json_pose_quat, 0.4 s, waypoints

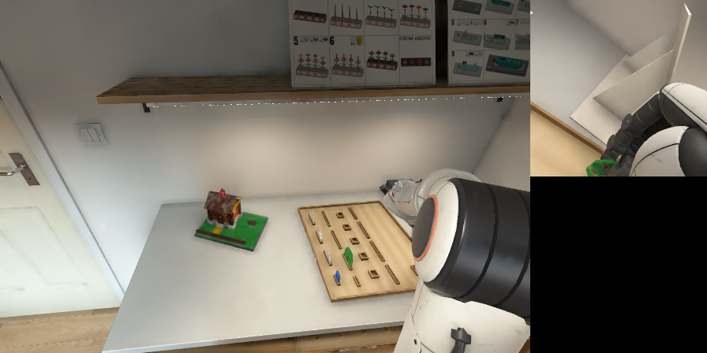R 492 -389 90, 1 -7 -100, 3 -100 7, 0, tips 22 58 176, 34 77 177, 9 77 177, -14 57 90, -30 56 81. Base. Camera 30 147 705, 84 -7 -54, -9 -100 0
{"arm": {"position": [0.492, -0.389, 0.090], "rotation": [0.037, 0.999, 0.014, 0.004], "gripper": 0.000, "thumb": [0.022, 0.058, 0.176], "index": [0.034, 0.077, 0.177], "middle": [0.009, 0.077, 0.177], "ring": [-0.014, 0.057, 0.090], "little": [-0.030, 0.056, 0.081]}, "base": [0.000, 0.000, 0.000]}

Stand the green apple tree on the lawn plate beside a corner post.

{"arm": {"position": [0.492, -0.389, 0.094], "rotation": [0.035, 0.999, 0.016, 0.004], "thumb": [0.024, 0.086, 0.164], "index": [0.031, 0.064, 0.172], "middle": [0.008, 0.065, 0.171], "ring": [-0.015, 0.058, 0.083], "little": [-0.030, 0.058, 0.076]}, "base": [0.000, -0.001, 0.000]}
